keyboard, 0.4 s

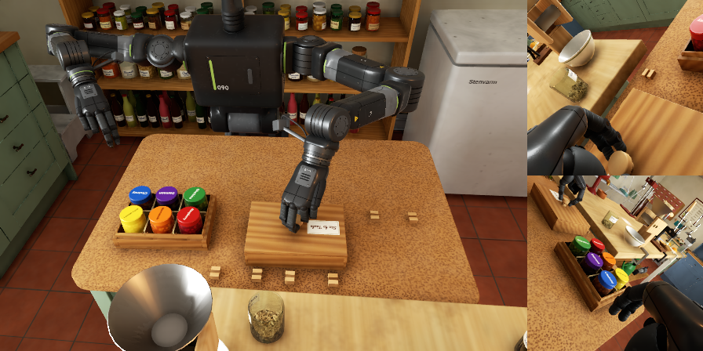R -419 597 858, 10 98 -18, 46 -21 -86, 63, tips 15 8 125, 24 85 126, 7 86 126, -10 40 66, -22 39 60. L 49 653 600, 1 100 0, 51 -1 86, 21, tips 15 -27 124, 24 -63 125, 5 -63 125, -9 -40 58, -21 -39 53. Base. Camera 1590, -2 66 75, 100 3 0

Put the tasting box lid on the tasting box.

L> a1 r5 x16 thumb 1 -6 -3 index 0 3 -1 middle 0 4 -2 ring -1 -3 -3 little 0 -1 -1
